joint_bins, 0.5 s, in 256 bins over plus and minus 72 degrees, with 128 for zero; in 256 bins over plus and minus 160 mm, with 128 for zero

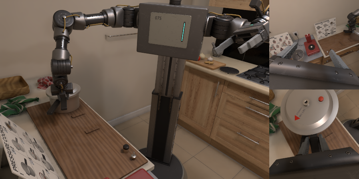R joints 90 40 -139 83 -72 9 93, 408 -510 992, -40 -32 -86, -62 78 0, 32. L joints 81 68 -42 125 -66 7 -93, 520 280 1422, 59 -62 -51, -80 -52 -30, 110. Torso joints 944. Base. Camera 1240 214 1584, -84 -30 -45, -35 93 5

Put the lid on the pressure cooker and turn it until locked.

124 131 134 107 125 141 128 67 128 128 128 128 128 128 128 255 127 128 128 128
